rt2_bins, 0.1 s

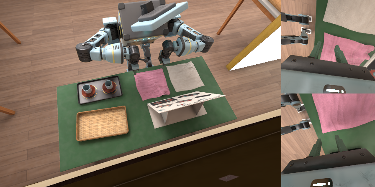R 400 -133 84, 1 0 -100, 100 1 1, 45. L 395 103 84, 0 0 -100, 100 0 0, 45. Base. Camera 989 -262 999, -38 13 -91, 23 97 4

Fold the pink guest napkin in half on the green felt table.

0 128 130 119 128 128 126 150 129 128 118 128 128 126 152 128 128 128
